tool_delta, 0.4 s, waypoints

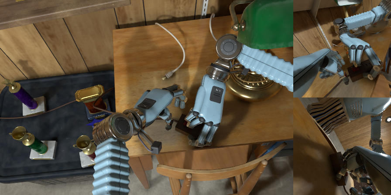R 80 770 287, -47 88 3, -9 -1 -100, 48, tips 16 57 129, 26 125 128, 6 119 127, -10 65 58, -22 63 51. L 20 738 317, 27 95 -14, -46 0 -89, 57, tips 16 -52 128, 26 -125 127, 7 -126 127, -9 -63 72, -21 -60 63. Camera 794, -7 89 45, 100 8 0

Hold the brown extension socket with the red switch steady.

R500500499501500501485t501519498i499484499m500484497r500500500l501500500 L512500534499500503499t500500500i500501500m500499500r500500500l501500500
